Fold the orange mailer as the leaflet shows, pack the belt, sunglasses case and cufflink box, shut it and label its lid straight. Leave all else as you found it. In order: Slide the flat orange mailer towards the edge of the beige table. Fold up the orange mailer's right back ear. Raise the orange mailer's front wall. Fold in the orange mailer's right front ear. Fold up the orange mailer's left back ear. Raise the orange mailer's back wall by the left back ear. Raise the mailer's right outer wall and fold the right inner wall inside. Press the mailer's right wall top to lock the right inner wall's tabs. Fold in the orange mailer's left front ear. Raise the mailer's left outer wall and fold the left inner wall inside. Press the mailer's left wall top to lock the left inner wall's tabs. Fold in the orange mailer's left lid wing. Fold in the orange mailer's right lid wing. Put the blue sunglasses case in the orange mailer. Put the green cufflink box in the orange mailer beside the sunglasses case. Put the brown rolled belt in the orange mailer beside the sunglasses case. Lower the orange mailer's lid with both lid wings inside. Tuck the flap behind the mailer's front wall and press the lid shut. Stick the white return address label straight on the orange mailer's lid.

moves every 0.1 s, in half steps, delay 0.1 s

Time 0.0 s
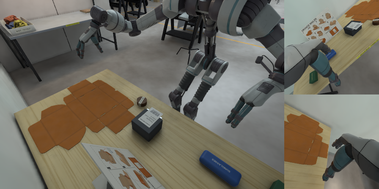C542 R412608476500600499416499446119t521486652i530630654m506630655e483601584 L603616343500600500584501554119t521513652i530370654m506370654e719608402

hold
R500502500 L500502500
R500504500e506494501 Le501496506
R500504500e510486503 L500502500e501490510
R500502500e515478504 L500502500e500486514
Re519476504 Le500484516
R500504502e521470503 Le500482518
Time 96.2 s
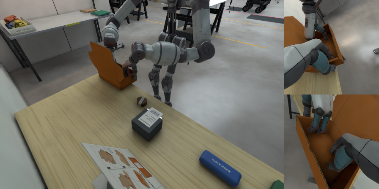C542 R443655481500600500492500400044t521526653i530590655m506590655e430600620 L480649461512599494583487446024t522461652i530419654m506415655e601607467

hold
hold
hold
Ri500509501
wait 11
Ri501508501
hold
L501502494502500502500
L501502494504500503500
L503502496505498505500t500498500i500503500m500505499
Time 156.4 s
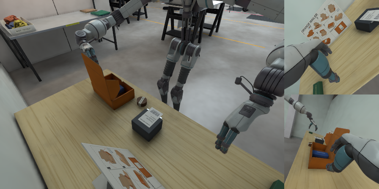C542 R418623469537582456525445420056t521520653i530596654m506597655e445582608 L585625321506599488581502558101t521503653i530382655m506382654e688545412

L545500456
L553500446
L553500446
L554500448
L552500449
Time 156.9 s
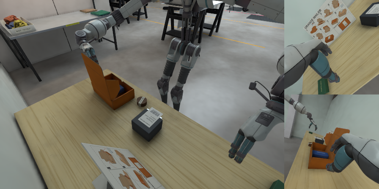C542 R418623469537582456525445420056t521520653i530596654m506597655e445582608 L595625310506599488581502558101t521503653i530382655m506382654e688545412

L552500449
L551500447
L554502448
L554500448
L554502448
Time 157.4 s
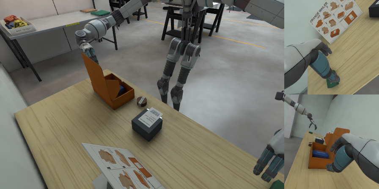C542 R418623469537582456525445420056t521520653i530596654m506597655e445582608 L609625296506599488581502558101t521503653i530382655m506382654e684552412

L551504447
L550512449
L546520452
L534540467
L518554483
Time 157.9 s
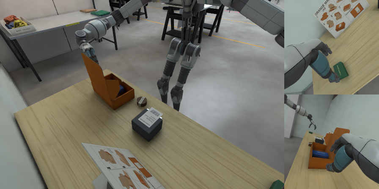C542 R418623469537582456525445420056t521520653i530596654m506597655e445582608 L623627282506599488581502558101t521503653i530382655m506382654e675560408

L507540495
L502512498
hold
hold
L498540500
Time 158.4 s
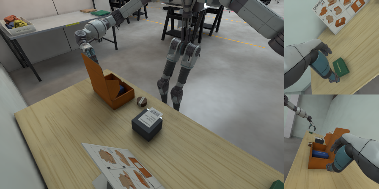C542 R418623469537582456525445420056t521520653i530596654m506597655e445582608 L626635280506599488581502559101t521503653i530382655m506382654e670565407

L498576500
L498588500
L500566498
L500544502
L500524502
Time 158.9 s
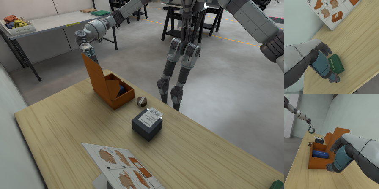C542 R418623469537582456525445420056t521520653i530596654m506597655e445582608 L626650280506599488581502559101t521503653i530382655m506382654e663573407

L500510502
L500504500
hold
hold
Lm500502500
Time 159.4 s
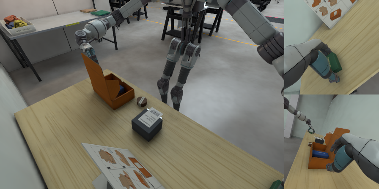C542 R418623469537582456525445420056t521520653i530596654m506597655e445582608 L626654280506599488581502559101t521503653i530382655m506382654e661574407

Lt500496500i500503500m500505500
hold
Lm500505500
Lt500497500i500503500m500505500
Lt500497500m500505500
Lt500497500i500503500m500505500
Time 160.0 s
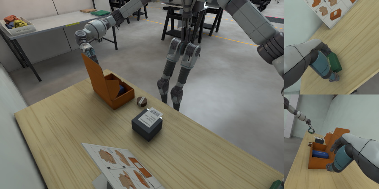C542 R418623469537582456525445420056t521520653i530596654m506597655e445582608 L626654280506599488581502559092t521499654i530385655m506388654e661574407

Lt500497500i500503500m500505500
Lt500497500m500505500
Lt500497500i500503500m500501500
Lt500497500i500503500m500499500
Lt500497500m500499500
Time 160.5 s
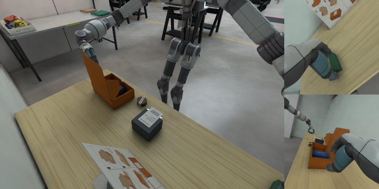C542 R418623469537582456525445420056t521520653i530596654m506597655e445582608 L626654280506599488581502559081t522494654i529390655m506393655e661574407

Lt500497500i500503500
Lt500497500i500503500
Lt500496500
Lt500501500i500503500
Lt500499500i501500500m500501500
Lt500493500i500503500m500503500
Lt500487500i500506500m500505500
Lt500486500i500508500
Lt500486499i500509499m500506499
hold
Lm500506499
Li500508500
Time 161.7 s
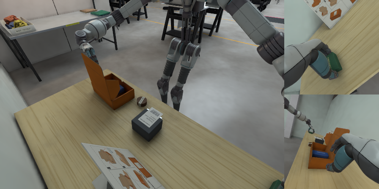C542 R418623469537582456525445420056t521520653i530596654m506597655e445582608 L626654280506599488581502559074t521489653i530395654m506394654e661574407

hold
L500496500
L500480500
L500456500
L500424500500498500500e544458500
L497402504e553444501
